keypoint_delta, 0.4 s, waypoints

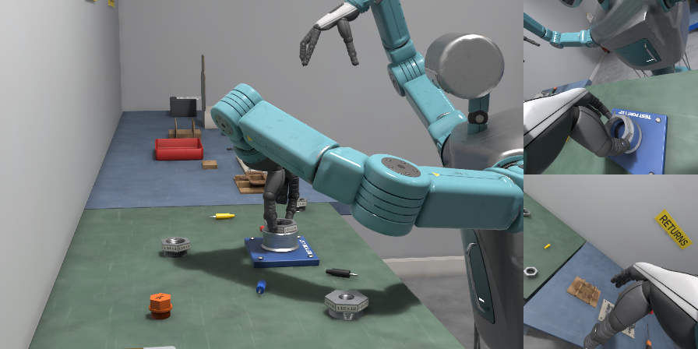R 162 90 1779, 0 100 0, -100 0 5, 96, tips 15 -12 123, 21 106 124, 4 106 125. L 33 333 1238, 0 100 0, -52 0 -85, 32, tips 19 -16 125, 14 -80 125, 7 -45 63. Base. Camera 397, 0 20 98, 100 0 0

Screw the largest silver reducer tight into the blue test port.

R500500500t500500500 L501484500517499484481499517t498508500i501494500m500502506 B500500500
